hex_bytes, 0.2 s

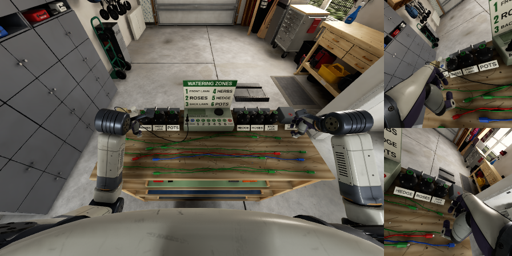R 457 479 343, -6 100 2, 36 0 93, 10, tips 17 29 107, 18 65 108, 6 44 74, -10 40 66, -21 39 59. L -240 477 343, 4 100 3, 36 1 -93, 9, tips 18 -30 106, 18 -64 108, 6 -43 74, -10 -41 66, -21 -39 60. Base. Head 0 53. Camera 1523, 0 80 60, 100 0 0

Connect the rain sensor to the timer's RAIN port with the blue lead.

6D97C68457C1676787E398008008008008008008008008008008008008008008008378DC859831688879E87800800800800800800800800800800800800800800800800800800800800
